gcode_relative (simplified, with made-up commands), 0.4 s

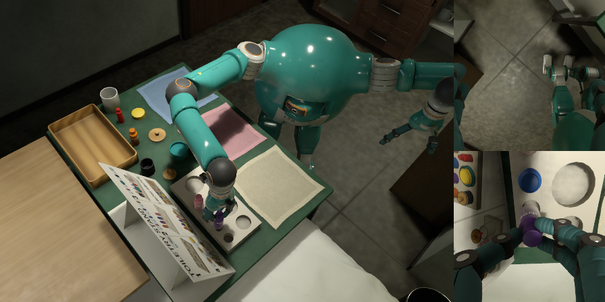R 614 -259 127, 0 0 -100, -76 65 0, 11, tips 0 -14 145, 12 14 146, -12 14 146. L 331 302 223, 0 0 -100, 0 -100 0, 126, tips 0 75 145, 12 -74 147, -12 -74 147. Base. Camera 1049 -225 1057, -58 -3 -81, -13 99 5

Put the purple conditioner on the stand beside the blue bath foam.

T1 G91 G1 X0.1 Y0.9 Z-9.0 A0.0 B0.0 C0.0 S0.0
